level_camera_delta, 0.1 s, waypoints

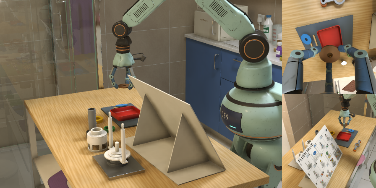R -86 541 1838, 0 100 0, -30 0 -95, 52, tips 0 -32 146, 31 18 146, -30 17 146. Base. Camera 695, -1 30 95, 100 2 0

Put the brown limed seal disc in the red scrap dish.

R500535501501500501485t500511496i486492495m514492495 B500499500
